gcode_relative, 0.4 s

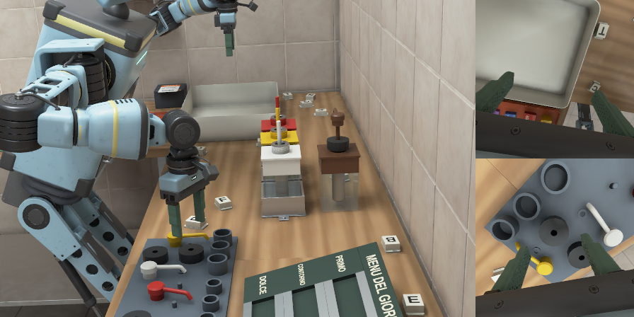R 312 -508 92, 0 0 -100, -51 -86 0, 72. L 383 404 292, 0 0 -100, -2 -100 0, 110. Base. Camera 481 -1792 684, -4 94 -33, 100 2 -6

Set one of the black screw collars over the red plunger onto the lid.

T1 G91 G1 X0.2 Y0.8 Z-15.0
